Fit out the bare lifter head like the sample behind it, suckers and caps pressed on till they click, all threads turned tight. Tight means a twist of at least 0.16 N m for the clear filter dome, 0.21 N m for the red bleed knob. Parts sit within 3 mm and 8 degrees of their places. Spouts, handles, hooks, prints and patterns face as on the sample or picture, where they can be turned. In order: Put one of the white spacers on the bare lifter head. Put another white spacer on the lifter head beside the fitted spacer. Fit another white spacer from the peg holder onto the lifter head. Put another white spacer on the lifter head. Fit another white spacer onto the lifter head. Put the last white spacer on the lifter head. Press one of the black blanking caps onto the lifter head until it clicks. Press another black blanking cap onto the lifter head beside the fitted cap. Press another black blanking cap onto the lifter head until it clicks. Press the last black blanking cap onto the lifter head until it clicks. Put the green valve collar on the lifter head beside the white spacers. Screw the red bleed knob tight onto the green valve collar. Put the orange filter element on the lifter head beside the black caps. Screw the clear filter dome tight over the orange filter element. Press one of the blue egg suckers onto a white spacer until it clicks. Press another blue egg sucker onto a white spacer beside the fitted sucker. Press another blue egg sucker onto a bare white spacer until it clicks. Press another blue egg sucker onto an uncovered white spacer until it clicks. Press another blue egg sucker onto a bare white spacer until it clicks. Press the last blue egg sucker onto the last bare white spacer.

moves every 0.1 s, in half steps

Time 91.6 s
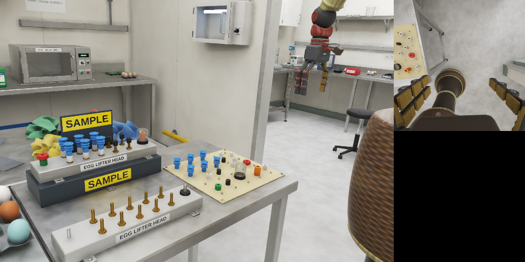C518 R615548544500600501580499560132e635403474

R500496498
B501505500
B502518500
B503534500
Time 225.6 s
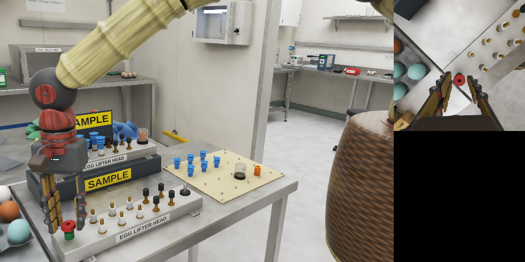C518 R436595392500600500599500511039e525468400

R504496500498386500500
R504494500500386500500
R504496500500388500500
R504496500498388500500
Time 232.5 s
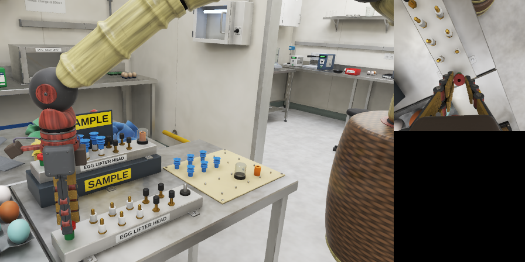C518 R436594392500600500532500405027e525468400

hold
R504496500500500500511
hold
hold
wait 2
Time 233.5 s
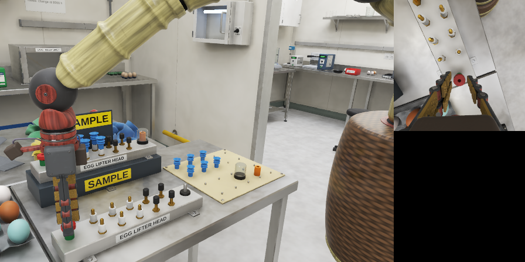C518 R436595392500600500544500410039e525468400

R504494500500390500500
R504494500498386502500
R504496500498388502500
R504496500500388500500
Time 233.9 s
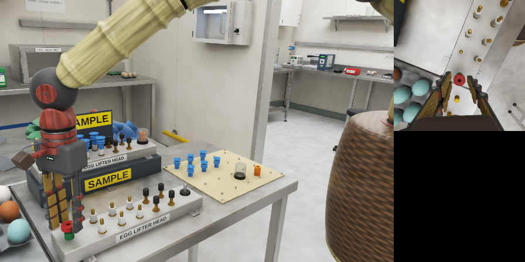C518 R436594392500600500595500470039e525467400

R504496498500386500500
R502494498498386500500
R504496500498386500500
R504496502500388500500
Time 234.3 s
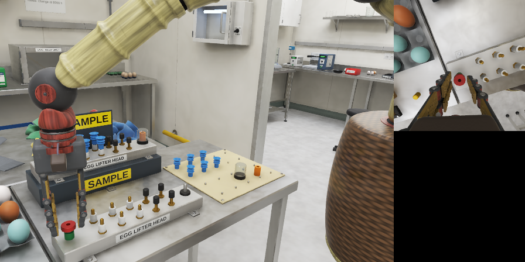C518 R436594392500600500586500550039e525468400

R504496500500388502500
R504496498498386502500
R504496500498386500500
R504496500500388500500
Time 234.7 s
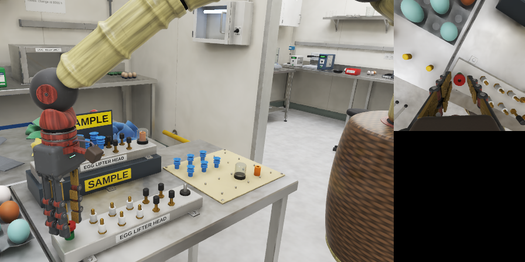C518 R436595392500600500521500598039e525468400

R502494500500388500500
R502496498500386500500
R504496500500386502500
R504496500498386502500
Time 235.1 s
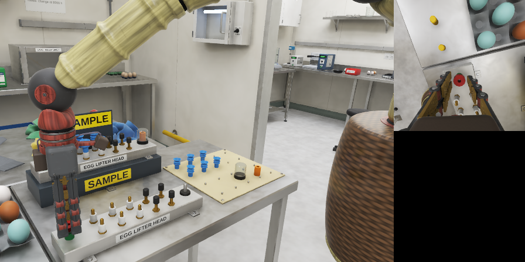C518 R436595392500600500443500582039e525468400

R504494500498388500500
R504494500500388500500
R504496500500386500500
R504496498500386500500
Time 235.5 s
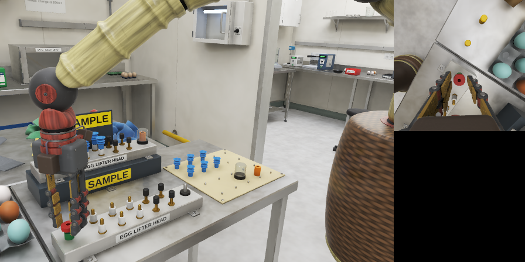C518 R436594392500600500401500513039e525468400

R504496498498386502500
R504496500498388502500
R504496502498388500500
R502496500500386500500
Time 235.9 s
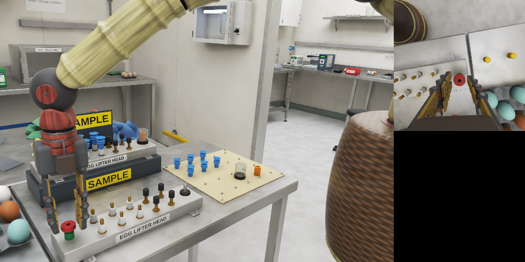C518 R436595392500600500417500444039e525468400

R502496498500386502500
R504496498500394502500
R504494500500434500500
R504494500500474500500
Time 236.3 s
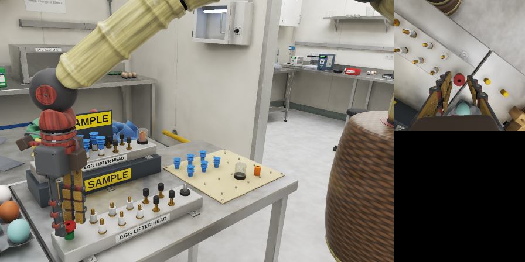C518 R436595392500600501482500402039e525468400

hold
R504496500500500500461
hold
hold
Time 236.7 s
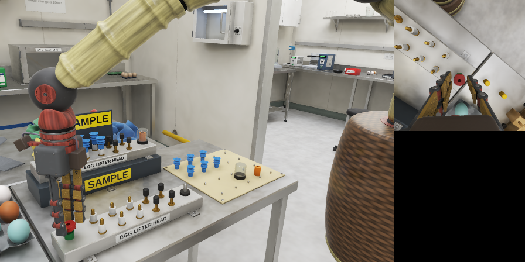C518 R436594392500600501485501401036e525468400

hold
hold
hold
hold
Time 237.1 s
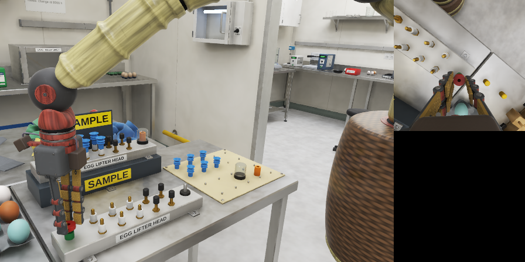C518 R436594392500600501485501401028e525468400

hold
hold
hold
hold
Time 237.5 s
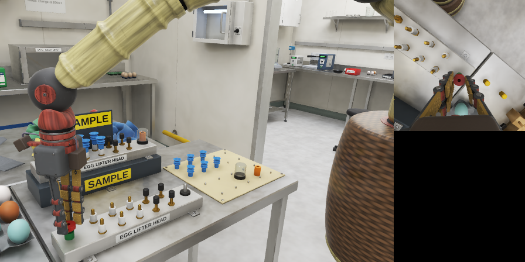C518 R436594392500600501485501401027e525468399

hold
R504496500500546500500
R504496500500592500500
R504496500500612500500
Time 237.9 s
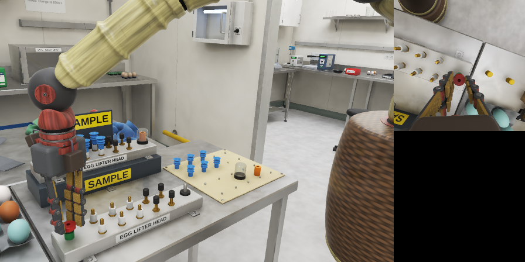C518 R436595392500600500454500411027e525468400

R504496500500614500500
R504496500500614500500
R504496500502614500500
R504496500502614500500
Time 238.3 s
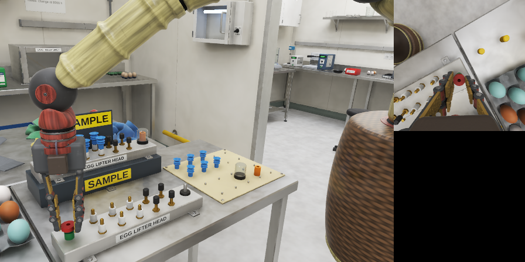C518 R436595392500600500401500484027e525468400

R504496500502612500500
R504496500502612500500
R504496498502614500500
R504496498500614500500
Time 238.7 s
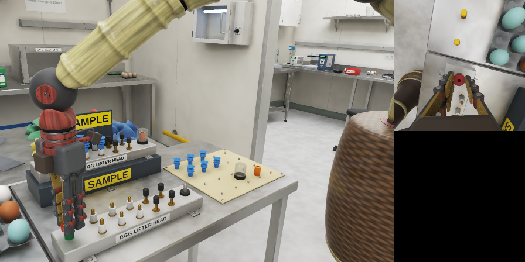C518 R436595392500600500421500562027e525468400

R504496498500614500500
R504496498502614500500
R504496498502612500500
R502496498502612500500
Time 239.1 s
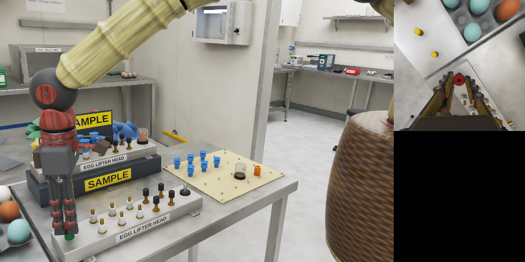C518 R436595392500600500492500600027e525468400

R502496500502614500500
R502496500502614500500
R502496500502614500500
R502496500502614500500
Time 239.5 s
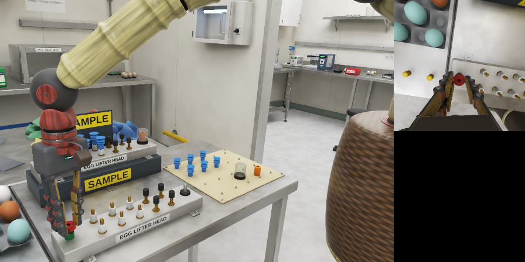C518 R436595392500600499568501573027e525468400

R502496500502612500500
R502496500502612498500
R502496500502614498500
R502496500502614498500
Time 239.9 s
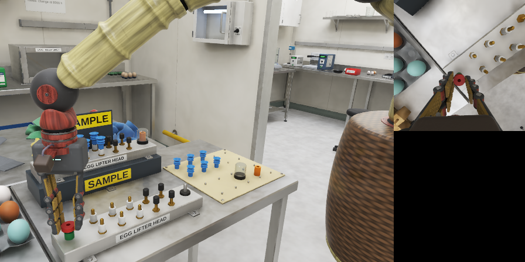C518 R436595392500600500600500499027e525468400

R502496500502614498500
R502496500502614498500
R502496500502612498500
R502496500502612500500
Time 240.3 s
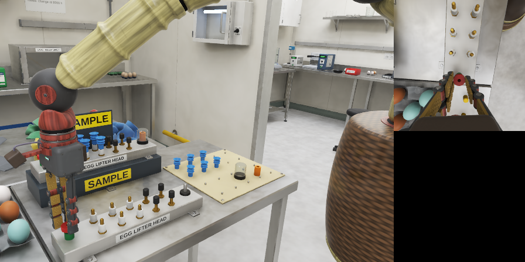C518 R436595392500600500567500426027e525468400

R504496500500606500500
R504496500500568500500
R504496500500526500500
hold
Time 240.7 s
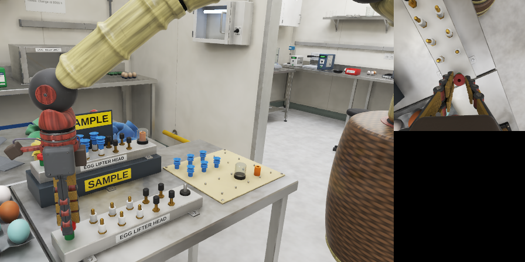C518 R436595392500600500532500405027e525468400

hold
R504496500500500500511
hold
hold
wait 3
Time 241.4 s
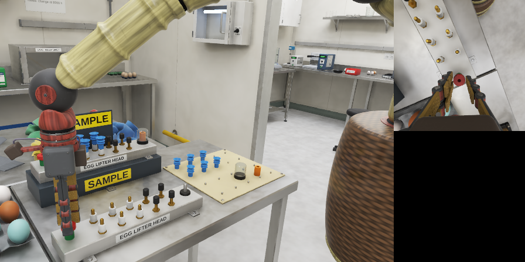C518 R436595392500600500532500405032e525468400

hold
hold
R504496500500492500500
R504496500500454502500
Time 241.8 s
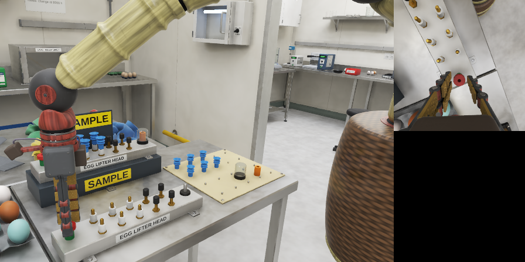C518 R436595392500600500534500406039e525468400

R504496500500412502500
R504494500500390500500
R504494500500388500500
R502496500498388500500
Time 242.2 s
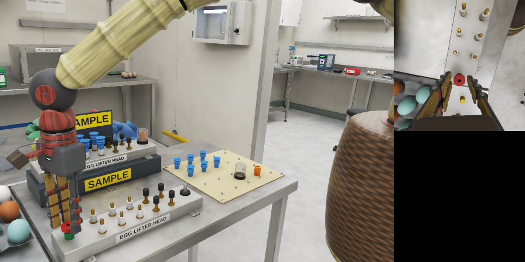C518 R436595392500600500587500451039e525468400

R504496500498386500500
R504496500500386500500
R504494498500386502500
R504496498498388500500
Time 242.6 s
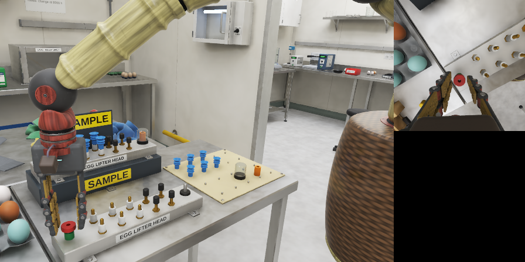C518 R436595392500600500595500532039e525468400

R504496500498388500500
R504496502498386500500
R502496500500386502500
R502496500500386502500
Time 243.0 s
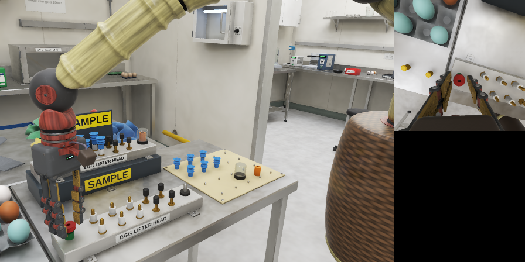C518 R436595392500600500541500591039e525468400

R504496498500388500500
R504494500500388500500
R504496500498386500500
R504496500498386500500
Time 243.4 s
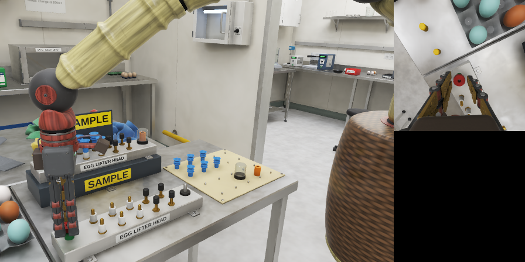C518 R436595392500600500460500592039e525468400

R504496500500388500500
R504494498500388502500
R504494498498386502500
R504496500498386500500
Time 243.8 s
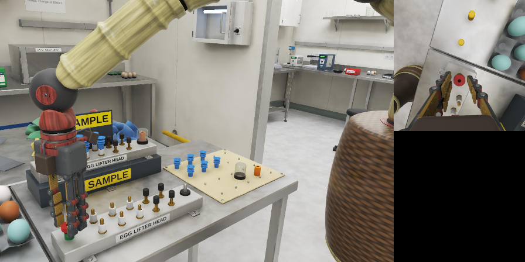C518 R436595392500600500406500533039e525468400

R504496502500386500500
R502496500500386500500
R502496498500388502500
R504496498498388502500
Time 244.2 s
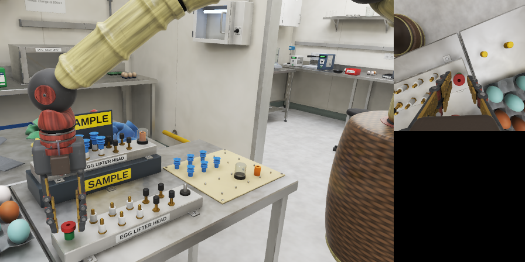C518 R436595392500600500412500453039e525468400

R506494500498386500500
R504494500500386500500
R502496500500394502500
R504496498500434500500
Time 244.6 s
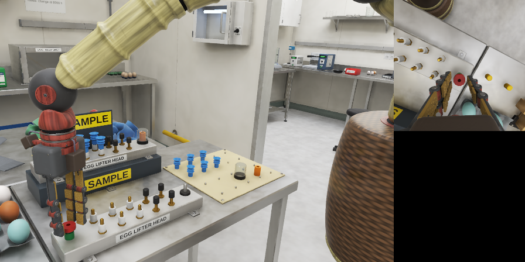C518 R436595392500600500465500406039e525468400

R504496500500476500500
hold
R504496500500500500461
hold
hold
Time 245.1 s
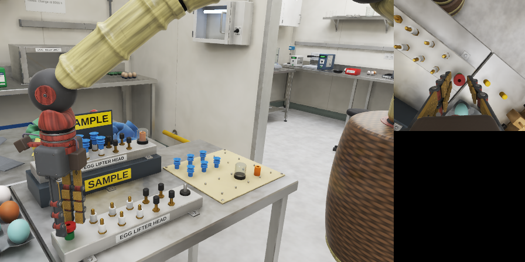C518 R436595392500600501485501401039e525468400

hold
hold
hold
hold
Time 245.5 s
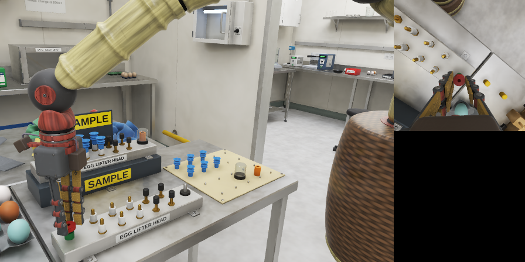C518 R436595392500600501485501401028e525468399

hold
hold
hold
hold
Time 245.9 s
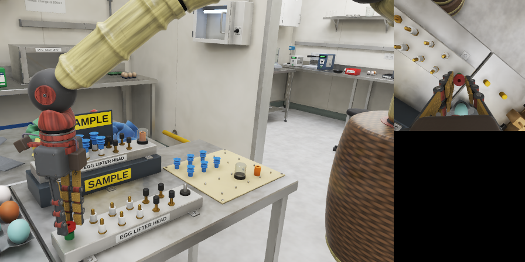C518 R436595392500600500485501401028e525468400

hold
R504496500500546500500
R504496500500592500500
R504496500500612500500
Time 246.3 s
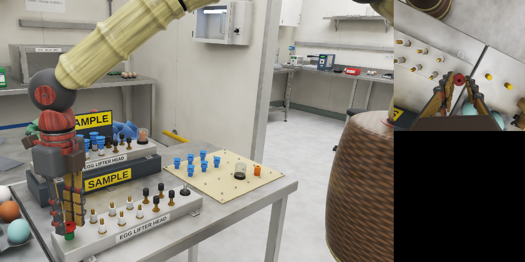C518 R436595392500600500463500407027e525468400

R504496500502612500500
R504496500502614500500
R504496500502614500500
R504496500502614500500
